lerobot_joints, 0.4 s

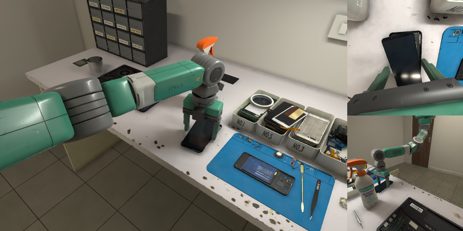R joints -15 66 66 43 -57 -87 -27, 656 -54 20, 1 0 -100, 6 -100 0, 85. Torso joints 91. Base. Camera 123 -258 532, 68 39 -62, 50 -87 0
{"j1.pos": -15.3, "j2.pos": 65.6, "j3.pos": 66.3, "j4.pos": 43.1, "j5.pos": -56.5, "j6.pos": -86.7, "j7.pos": -26.8, "grip.pos": 77, "t1.pos": 91.4, "forward.pos": 0.0, "left.pos": 0.0, "turn_left.pos": 0.0}

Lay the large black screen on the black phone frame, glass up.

{"j1.pos": -15.3, "j2.pos": 65.6, "j3.pos": 66.3, "j4.pos": 43.1, "j5.pos": -56.5, "j6.pos": -86.7, "j7.pos": -26.8, "grip.pos": 75, "t1.pos": 91.4, "forward.pos": 0.0, "left.pos": 0.1, "turn_left.pos": 0.0}
